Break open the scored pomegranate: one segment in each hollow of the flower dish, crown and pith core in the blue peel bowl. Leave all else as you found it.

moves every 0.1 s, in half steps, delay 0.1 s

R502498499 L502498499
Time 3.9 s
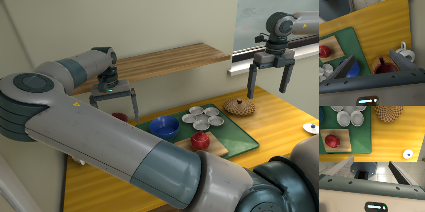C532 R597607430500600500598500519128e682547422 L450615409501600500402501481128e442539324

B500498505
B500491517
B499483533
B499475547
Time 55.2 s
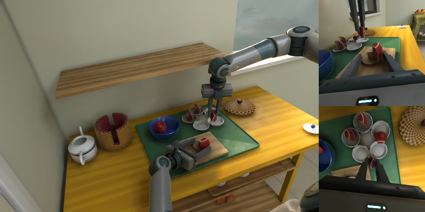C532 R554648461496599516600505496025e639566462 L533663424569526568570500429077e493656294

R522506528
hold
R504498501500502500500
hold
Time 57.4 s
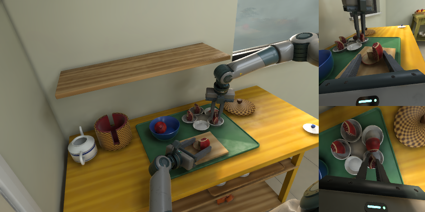C532 R558659469494598518599509485025e644573463 L533663424569526568570500429077e493656294

R502496499
hold
R502494499
R503482495500502500500e494488499
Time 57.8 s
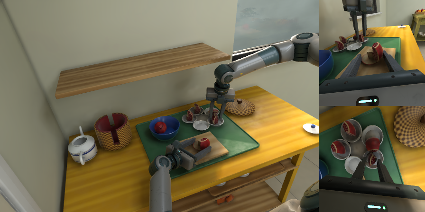C532 R558659469493598518598509485039e645573463 L533663424569526568570500429077e493656294

R504464491500506500500e499474498
R502440478498514500500
R497428464496524501500
R485438447492532500500
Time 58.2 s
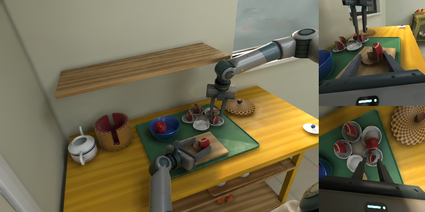C532 R558652466494598517598509480039e645569463 L533663424569526568570500429077e493656294

R476462432492538500500
R468480424491540502500
R464488421491542502503
R465492419491542502500
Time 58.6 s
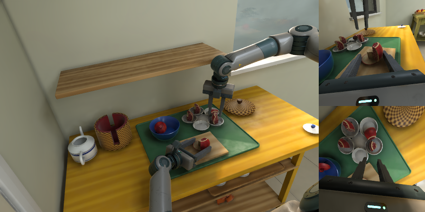C532 R553645455497599514590508458039e639564461 L533663424569526568570500429077e493656294

R465494419491542502500
R463494418491542502500
R463496418489542501500
R461500416489542501500
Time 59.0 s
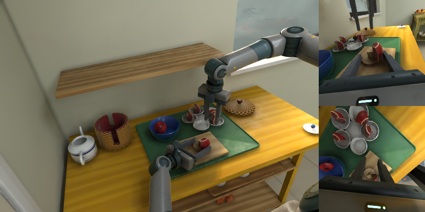C532 R546644441499600509576506435042e629564458 L533663424569526568570500429077e493656294

R462504414491542502500
R462508414491540502500e442508475
R463512418491538502500e443506473
R470512433493532502500e454512478
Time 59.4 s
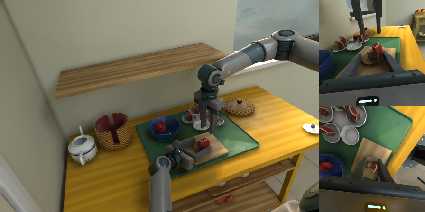C532 R539645425500600503557502418042e619565454 L533663424569526568570500429077e493656294

R476512447496524501500e467516483
R487506470496514501500e482512491
R497502487
hold
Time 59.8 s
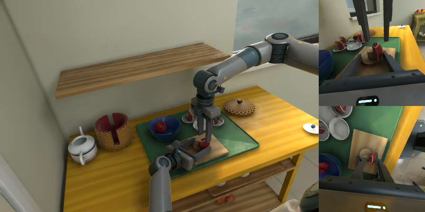C532 R534647417500600500545500411042e612567451 L533663424569526568570500429077e493656294

R504498499
hold
R502498499
R502508499
R502518499500502500500
